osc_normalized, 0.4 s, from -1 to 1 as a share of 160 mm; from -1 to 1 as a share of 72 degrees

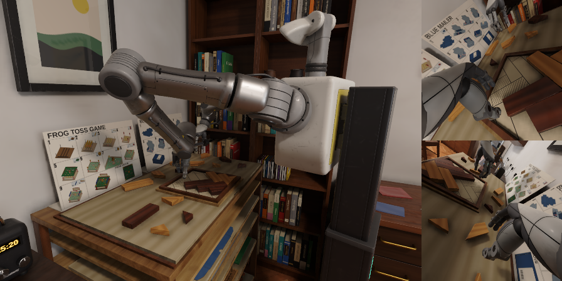R 741 -175 106, 0 4 -100, -5 100 4, 54, tips 13 16 134, 26 86 136, 7 86 135, -11 43 71. L 537 146 88, 3 -2 -100, -89 45 -4, 53, tips 13 -16 134, 26 -86 135, 7 -86 135, -11 -43 71. Base. Camera -177 790 449, 63 -74 -22, -76 -65 1

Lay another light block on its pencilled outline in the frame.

[0.001, 0.003, -0.001, 0.000, 0.000, 0.000, -0.04, 0.000, 0.000, 0.000, 0.000, 0.000, 0.000, 0.000, 0.000, 0.000, 0.000, 0.000, 0.000, 0.505, 0.350, -0.002, 0.002, 0.000, 0.116, -0.05, 0.000, 0.000, 0.000, 0.000, 0.000, 0.000, 0.000, 0.000, 0.000, 0.000, 0.000, 0.000, 0.000, 0.000, 0.000]
